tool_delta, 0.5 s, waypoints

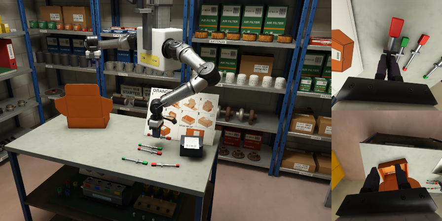R -501 420 1802, 0 100 0, 100 0 -5, 40. L -41 693 1283, 0 100 0, -33 0 -94, 9. Base. Camera 759, 1 39 92, 100 -2 0

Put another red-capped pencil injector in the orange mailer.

R500500500 L469485402496501494497
